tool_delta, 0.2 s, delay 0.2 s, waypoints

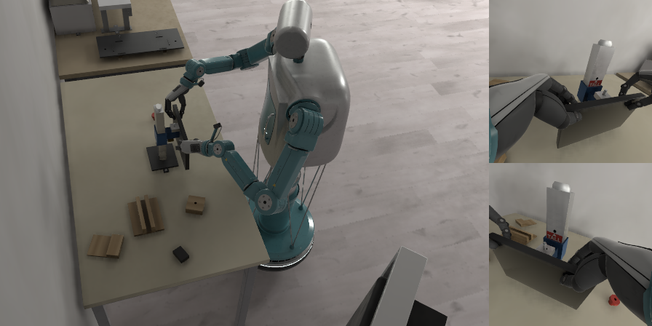R -174 1424 1450, 12 87 -48, -95 -4 -31, 13, tips 14 31 124, 18 59 125, 4 59 125. L -121 1413 1287, -25 64 73, 95 3 30, 13, tips 16 -32 124, 22 -60 125, 5 -60 125. Base. Camera 1596, 7 76 64, 100 -9 0

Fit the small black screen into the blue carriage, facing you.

R500500499500500500506t500496500i499504500m500503500 L501501499500500500506t500504500i500497500m500497500 B500500500
